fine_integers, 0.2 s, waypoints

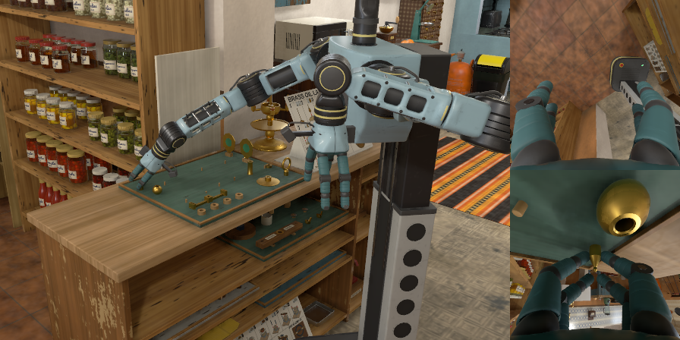R 675 -356 40, 57 -23 -79, 37 93 -1, 12, tips 19 -14 131, 19 15 131, -19 10 129, -19 -9 129. L 263 429 335, 0 0 -100, 0 -100 0, 112, tips 19 66 131, 19 -66 131, -19 -66 131, -19 66 131. Base. Camera 552 1350 751, -15 -92 -37, -99 16 1
67476,-35635,4037,4698,24392,-1705,1225,1867,-1383,13093,1857,1463,13108,-1857,1014,12915,-1857,-927,12940,26348,42939,33487,31409,5,-37,11170,1857,6610,13104,1857,-6610,13103,-1857,-6609,13103,-1857,6612,13102,0,0,0

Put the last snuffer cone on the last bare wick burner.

67472,-35629,4046,4698,24389,-1703,0,1868,-250,12645,1857,-257,12366,-1857,-84,12441,-1857,237,12363,26362,42944,33484,31415,4,-20,11170,1857,6611,13104,1857,-6610,13103,-1857,-6610,13103,-1857,6615,13101,0,-4,-4
